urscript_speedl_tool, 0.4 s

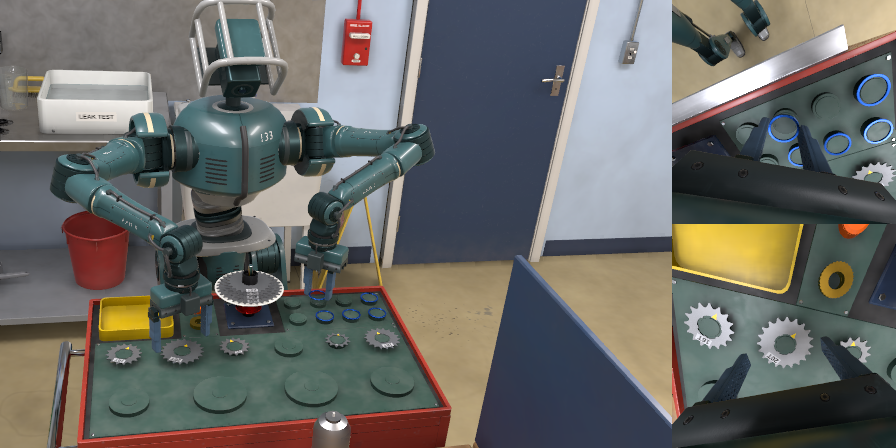R -229 890 1271, 0 100 0, 77 0 63, 98. L 40 901 1506, 0 100 -1, 93 0 -37, 40. Base. Camera 1898, 4 43 90, 100 -9 0

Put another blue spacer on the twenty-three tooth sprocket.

speedl(in_tool([0.000, 0.000, 0.000, 0.00, 0.00, 0.00]), a=5) # right
rq_move(28) # right
speedl(in_tool([-0.058, -0.054, -0.194, 0.00, 0.00, 0.00]), a=5) # left
rq_move(181) # left
set_base([0.000, 0.000, 0.000])
